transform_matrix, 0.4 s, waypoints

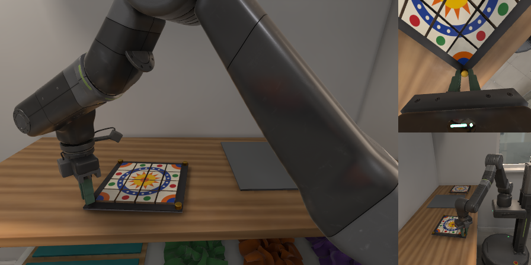R 406 516 41, 0 -1 -100, -77 -63 1, 17. Base. Camera -71 276 387, 94 -7 -34, -6 -100 3
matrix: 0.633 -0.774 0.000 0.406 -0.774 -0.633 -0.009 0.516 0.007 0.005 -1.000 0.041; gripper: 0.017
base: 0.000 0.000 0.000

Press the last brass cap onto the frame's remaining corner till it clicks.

matrix: 0.633 -0.774 0.000 0.405 -0.774 -0.633 -0.009 0.517 0.007 0.005 -1.000 0.034; gripper: 0.009
